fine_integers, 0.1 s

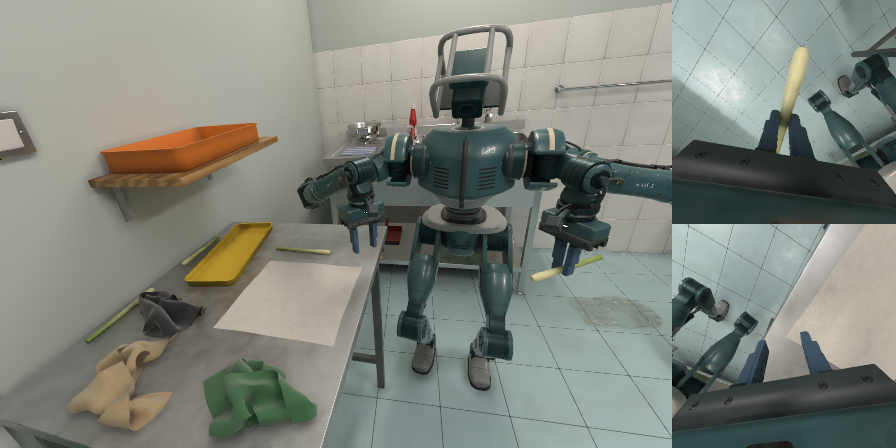R 410 -233 908, 1 1 -100, 77 -64 0, 45. L 409 219 905, 0 0 -100, -76 -65 0, 15. Base. Camera 1116 15 1330, -82 -38 -42, -37 92 -10
41034,-23303,90840,-28416,-13323,-195,4537,40861,21921,90538,28510,-13194,15,1476,0,0,0

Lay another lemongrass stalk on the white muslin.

41009,-23306,90850,-28417,-13324,-198,4537,40827,21917,90590,28512,-13195,21,1015,839,88,-128
